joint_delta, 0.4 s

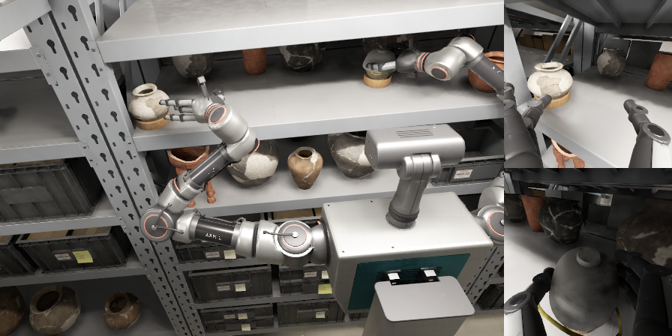R joints 120 46 -76 93 -100 51 -70, 647 -138 1646, 85 48 -20, 51 -84 17, 91, tips 0 -60 145, 23 48 147, 0 49 146, -23 51 147. L joints 105 78 -43 137 53 -106 147, 426 505 1668, 89 43 -12, 43 -90 0, 112, tips 0 66 145, 23 -102 129, 0 -64 147, -23 -102 129. Torso joints 873. Base. Camera -476 343 2118, 77 1 -63, -5 -100 -8

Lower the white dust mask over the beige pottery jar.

R498502499504497499503507t500496500i500504500m500504500r500504500 L500500500500500500500501t500500500i500501500m500500500r500500500 B500500500
